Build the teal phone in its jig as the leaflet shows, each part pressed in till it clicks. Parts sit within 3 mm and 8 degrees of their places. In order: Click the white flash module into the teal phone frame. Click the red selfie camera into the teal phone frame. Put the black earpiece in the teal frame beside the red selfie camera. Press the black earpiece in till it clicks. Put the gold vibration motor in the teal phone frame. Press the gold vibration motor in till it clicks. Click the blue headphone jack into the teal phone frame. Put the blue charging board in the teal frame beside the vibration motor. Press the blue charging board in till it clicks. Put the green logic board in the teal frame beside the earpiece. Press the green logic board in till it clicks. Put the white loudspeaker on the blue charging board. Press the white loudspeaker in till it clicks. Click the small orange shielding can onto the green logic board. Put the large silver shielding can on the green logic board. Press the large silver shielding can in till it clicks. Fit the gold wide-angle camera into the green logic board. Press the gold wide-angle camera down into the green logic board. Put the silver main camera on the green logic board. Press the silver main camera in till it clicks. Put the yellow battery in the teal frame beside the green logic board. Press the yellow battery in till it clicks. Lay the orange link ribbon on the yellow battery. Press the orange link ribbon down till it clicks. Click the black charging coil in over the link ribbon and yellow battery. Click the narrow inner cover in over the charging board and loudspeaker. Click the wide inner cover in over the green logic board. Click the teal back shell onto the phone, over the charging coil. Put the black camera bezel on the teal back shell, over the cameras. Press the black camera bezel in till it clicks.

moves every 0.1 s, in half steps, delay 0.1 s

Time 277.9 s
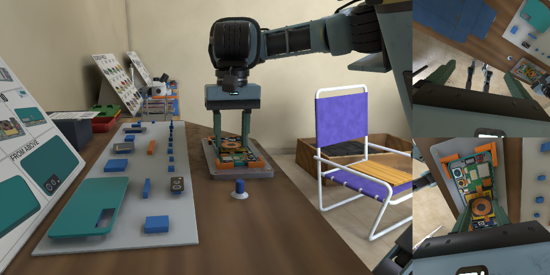C517 R515551401500600500400500491048e533501476 L524488308500600500466500594110e573463257

hold
hold
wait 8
R500498500
hold
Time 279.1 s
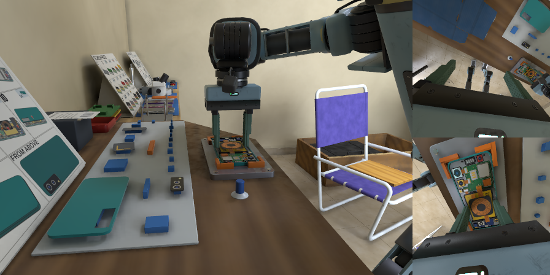C517 R515551401500600500400500491054e533501476 L524488308500600500466500594110e573463257

R500494500
R500494500
R500496500
R498498500
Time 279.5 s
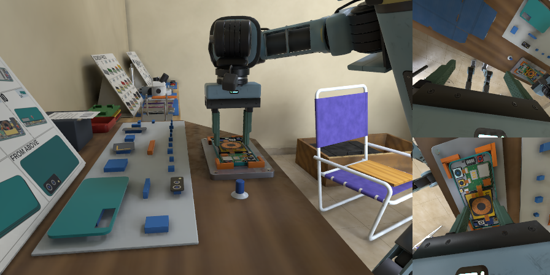C517 R515550401500600500400500491054e533500476 L524488308500600500466500594110e573463257

R498498500500498502500
hold
hold
R500500500500500500460
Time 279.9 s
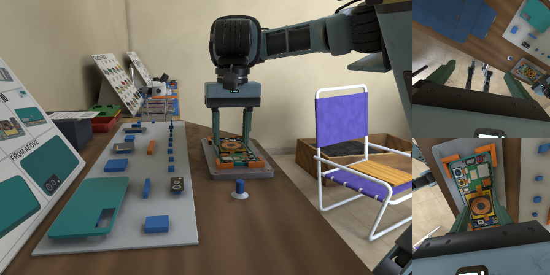C517 R514550401499600500400499490054e533500476 L524488308500600500466500594110e573463257

hold
hold
hold
hold
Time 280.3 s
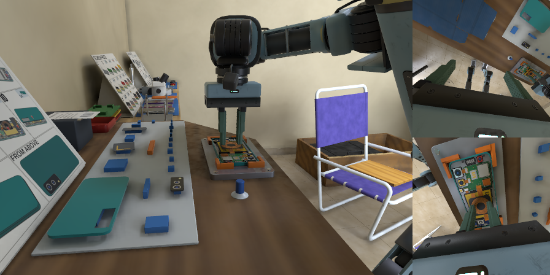C517 R514550401499600500400499490019e533500476 L524488308500600500466500594110e573463257

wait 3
R500502500
hold
R500502500
R500502500
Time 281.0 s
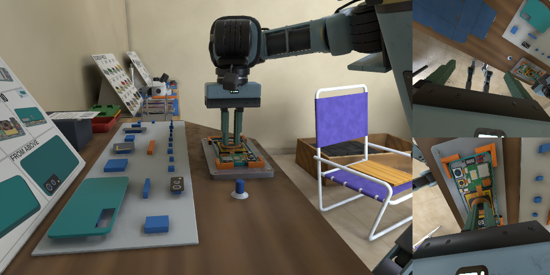C517 R514550401499600500400499490014e533500476 L524488308500600500466500594110e573463257

R500502500
R500502500
R500502500
R500502500
